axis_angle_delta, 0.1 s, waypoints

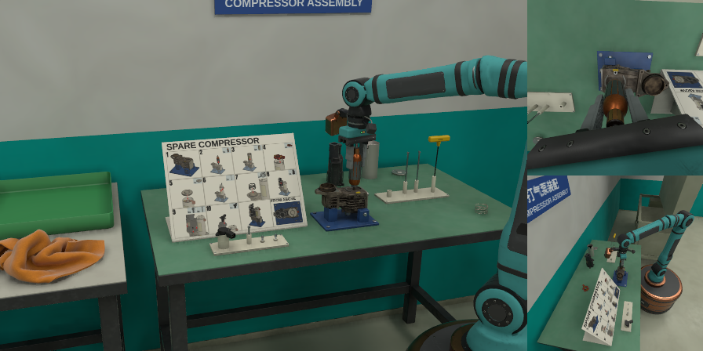R 524 189 928, 0 0 -100, -8 100 0, 37. Camera -814 1163 1444, 85 -42 -32, -44 -90 0

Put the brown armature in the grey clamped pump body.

position: 0.0 0.0 -1.2; rotation: 0.12 0.37 -0.92 0.5; gripper: 2.7
